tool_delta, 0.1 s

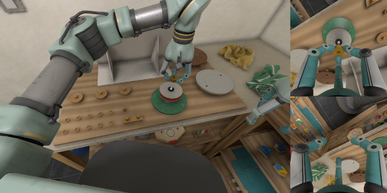R 333 308 178, 0 100 0, -66 0 76, 72, tips 0 -43 146, 38 22 146, -38 22 146. L 113 337 380, 0 100 0, -95 0 -30, 25, tips 0 21 146, 18 -10 147, -17 -10 147. Base. Head 8 50. Camera 1356, 0 77 64, 100 0 0

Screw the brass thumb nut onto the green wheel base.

R500500500500500500501t500500500i500500500m500500500 L500500500500500500485t500489496i486508493m514508493 B500500500
